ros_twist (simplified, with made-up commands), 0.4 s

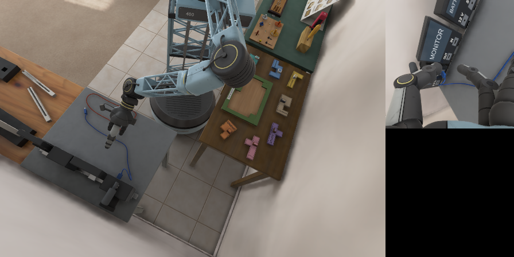R 693 -380 143, 74 -39 -55, -63 -9 -78, 32, tips 0 -29 176, 30 124 157, 0 27 178, -30 124 157. Base. Camera 988 -112 1113, -37 11 -92, -3 99 13

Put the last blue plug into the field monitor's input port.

twist: {linear: {x: -0.075, y: -0.050, z: -0.011}, angular: {x: 0.20, y: 0.43, z: -0.52}}
gripper: {position: 0.032}
thumb: {thumb_x: 0.000, thumb_y: 0.000, thumb_z: 0.000}
index: {index_x: 0.000, index_y: 0.000, index_z: 0.000}
middle: {middle_x: 0.000, middle_y: 0.000, middle_z: 0.000}
ring: {ring_x: 0.000, ring_y: 0.000, ring_z: 0.000}
cmd_vel: {linear: {x: 0.000, y: 0.000}, angular: {z: 0.000}}
